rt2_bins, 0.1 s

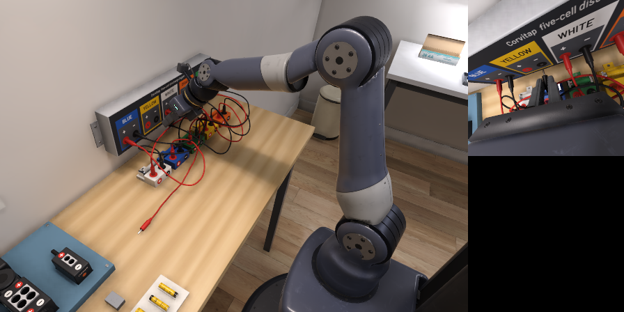R 647 -49 122, 61 15 -78, 3 -99 -16, 10. Base. Camera 146 486 625, 35 -67 -66, -86 -51 7

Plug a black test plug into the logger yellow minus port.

0 129 128 128 128 128 128 254 128 128 128
